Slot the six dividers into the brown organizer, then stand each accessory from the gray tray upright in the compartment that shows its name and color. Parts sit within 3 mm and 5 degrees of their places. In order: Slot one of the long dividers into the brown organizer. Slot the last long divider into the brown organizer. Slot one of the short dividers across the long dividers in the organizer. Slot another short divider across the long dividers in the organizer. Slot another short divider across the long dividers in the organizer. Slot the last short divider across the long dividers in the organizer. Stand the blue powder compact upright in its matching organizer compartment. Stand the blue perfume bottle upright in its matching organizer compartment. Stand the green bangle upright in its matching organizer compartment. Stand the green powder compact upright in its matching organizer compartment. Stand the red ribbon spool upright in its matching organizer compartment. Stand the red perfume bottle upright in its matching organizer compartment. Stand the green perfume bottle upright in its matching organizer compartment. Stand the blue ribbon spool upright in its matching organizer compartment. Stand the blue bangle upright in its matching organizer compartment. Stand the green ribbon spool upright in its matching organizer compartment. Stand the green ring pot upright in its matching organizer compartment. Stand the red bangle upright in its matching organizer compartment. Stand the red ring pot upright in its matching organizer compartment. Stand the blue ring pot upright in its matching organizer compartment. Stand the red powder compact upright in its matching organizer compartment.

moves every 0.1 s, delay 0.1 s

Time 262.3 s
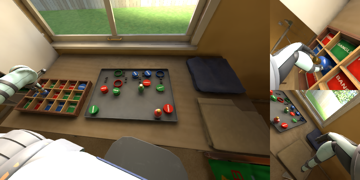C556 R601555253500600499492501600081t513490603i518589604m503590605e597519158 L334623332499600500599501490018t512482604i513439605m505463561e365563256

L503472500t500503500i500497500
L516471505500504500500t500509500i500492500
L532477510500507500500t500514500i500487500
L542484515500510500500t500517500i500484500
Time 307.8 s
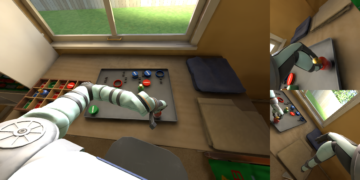C556 R601555253500600500492500600081t513490603i518589604m503590605e596519158 L522625295500600500413500451009t513478604i513449605m505464562e433595310

L499496499
L499492499t501487496i502512496m500500497
L499482500m500500497
L498471500
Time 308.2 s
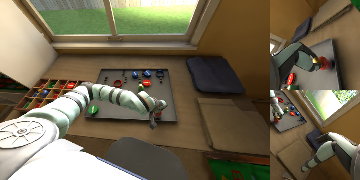C556 R601555253500600499492500600081t513490603i518589604m503590605e596519158 L522623295500600500413500451007t513476604i513449605m505464559e434594311

L497460502m500500497
L493454507
L483460518500499500500e486472512
L473470528500497500500t501488497m500500498e468478505
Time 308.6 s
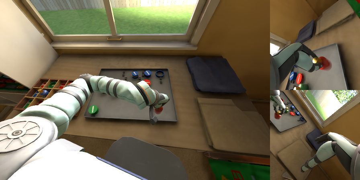C556 R601555253500600500492500600081t513490603i518589604m503590605e596519158 L520606297500600500413500451007t513476604i513449605m505463555e433582317

L465480533500497500500e456483498
L461487535500497500500e452488492
L460493535500497500500m500499499
L459496534500497500500
